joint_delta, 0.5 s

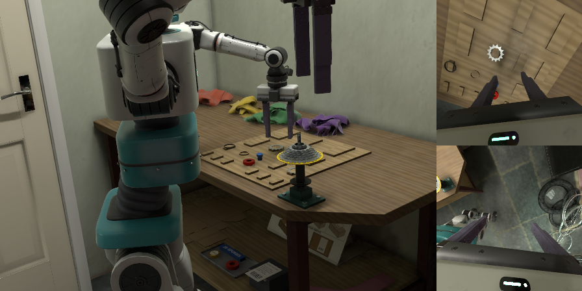R joints 0 123 27 93 -53 111 -162, 333 -425 460, 0 0 -100, 0 -100 0, 128. L joints 98 76 -112 103 89 -76 88, 408 426 90, -1 0 -100, 88 -47 -1, 67. Torso joints 396. Base. Camera 136 -1299 650, 4 95 -32, 99 -6 -8

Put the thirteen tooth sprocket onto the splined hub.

L445523500376513553356500 B500500500
